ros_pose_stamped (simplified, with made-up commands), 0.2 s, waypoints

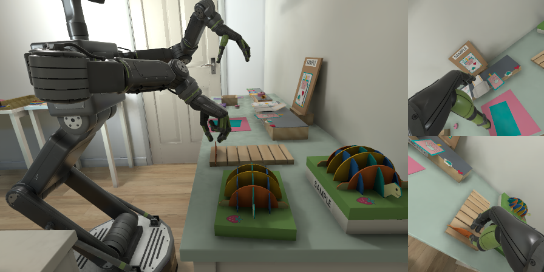R 499 -203 70, -1 0 -100, 100 1 -1, 11, tips 15 34 124, 23 60 126, 6 60 125, -10 40 66, -21 39 59. L 575 134 286, 0 0 -100, -100 0 0, 96, tips 15 12 123, 21 -106 124, 4 -106 125, -13 -107 122, -28 -104 102. Camera 525 -885 312, -8 94 -33, 100 7 -7
right_pose: {position: {x: 0.4991, y: -0.2031, z: 0.0701}, orientation: {x: -0.705, y: -0.710, z: 0.003, w: 0.003}}
right_gripper: {position: 0.0112}
right_thumb: {thumb_x: 0.0149, thumb_y: 0.0337, thumb_z: 0.1239}
right_index: {index_x: 0.0233, index_y: 0.0599, index_z: 0.1257}
right_middle: {middle_x: 0.0062, middle_y: 0.0599, middle_z: 0.1251}
right_ring: {ring_x: -0.0096, ring_y: 0.0400, ring_z: 0.0659}
right_little: {little_x: -0.0209, little_y: 0.0388, little_z: 0.0593}
left_pose: {position: {x: 0.5750, y: 0.1337, z: 0.2855}, orientation: {x: 0.707, y: -0.707, z: -0.001, w: 0.000}}
left_gripper: {position: 0.0960}
left_thumb: {thumb_x: 0.0150, thumb_y: 0.0120, thumb_z: 0.1231}
left_index: {index_x: 0.0211, index_y: -0.1056, index_z: 0.1242}
left_middle: {middle_x: 0.0040, middle_y: -0.1062, middle_z: 0.1253}
left_ring: {ring_x: -0.0126, ring_y: -0.1069, ring_z: 0.1215}
left_little: {little_x: -0.0281, little_y: -0.1044, little_z: 0.1022}

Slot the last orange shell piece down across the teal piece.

right_pose: {position: {x: 0.4991, y: -0.2031, z: 0.0599}, orientation: {x: -0.708, y: -0.707, z: 0.002, w: 0.002}}
right_gripper: {position: 0.0109}
right_thumb: {thumb_x: 0.0155, thumb_y: 0.0338, thumb_z: 0.1240}
right_index: {index_x: 0.0234, index_y: 0.0604, index_z: 0.1259}
right_middle: {middle_x: 0.0063, middle_y: 0.0601, middle_z: 0.1250}
right_ring: {ring_x: -0.0097, ring_y: 0.0401, ring_z: 0.0658}
right_little: {little_x: -0.0206, little_y: 0.0388, little_z: 0.0593}
left_pose: {position: {x: 0.5749, y: 0.1339, z: 0.2856}, orientation: {x: 0.707, y: -0.707, z: -0.002, w: 0.000}}
